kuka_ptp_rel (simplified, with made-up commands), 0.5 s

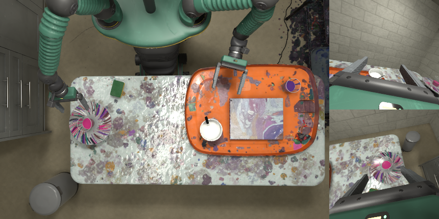R joints 16 15 -17 120 48 30 104, 496 -373 317, 49 4 -87, 8 -100 0, 110. L joints 73 40 8 145 99 82 -1, 414 347 330, 96 -25 -7, -25 -97 7, 110. Torso joints 683. Base. Camera 512 110 1483, -1 -4 -100, 1 100 -4

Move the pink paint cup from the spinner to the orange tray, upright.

R: PTP_REL {A1 2.62, A2 7.05, A3 3.89, A4 -2.12, A5 7.85, A6 -3.57, A7 -7.09}
R: GRIP(92.6)
L: PTP_REL {A1 -0.10, A2 0.01, A3 0.08, A4 -0.02, A5 0.16, A6 -0.08, A7 0.00}
